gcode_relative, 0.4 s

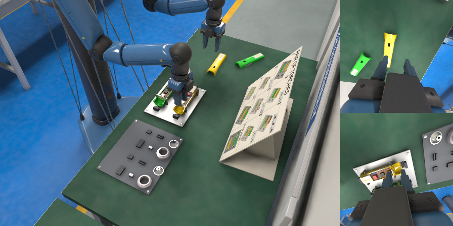R 509 -115 83, 0 0 -100, -4 -100 0, 26. L 455 224 101, 0 0 -100, -100 -9 0, 46. Base. Camera 943 -802 940, -38 54 -75, 83 56 -2

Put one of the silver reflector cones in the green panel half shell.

T1 G91 G1 X21.9 Y-51.0 Z0.2 A0.1 B0.0 C-25.0 S25.9
